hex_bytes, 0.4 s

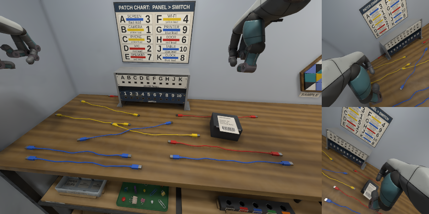R 212 105 363, 0 100 0, 13 0 99, 22, tips 24 28 133, 25 85 135, 8 55 93. L -429 110 408, 0 100 0, -13 0 -99, 22, tips 24 -27 134, 25 -85 135, 8 -55 93. Base. Head 7 33. Camera 462, 0 54 84, 100 0 0

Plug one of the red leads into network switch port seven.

800800800800800800D898027FD8018087E97FE8007F3801800800800800800800D7B80380180180580780080D800801817767882800800
